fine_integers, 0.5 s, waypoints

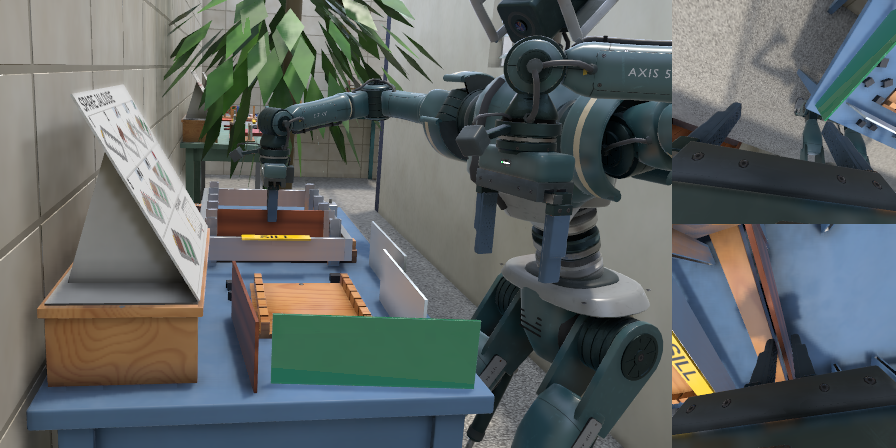R 383 -453 94, 1 0 -100, -21 -98 0, 20. L 338 362 224, 0 1 -100, 0 -100 -1, 110. Base. Camera 800 956 417, -37 -90 -22, -93 37 5
38331,-45348,9392,31227,-3338,149,2041,33814,36174,22387,-31310,-24,60,11000,0,0,0

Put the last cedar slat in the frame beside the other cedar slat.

40468,-40138,16596,30868,-6269,-367,3441,33806,36181,22387,-31309,-24,58,11000,-11,-4,0
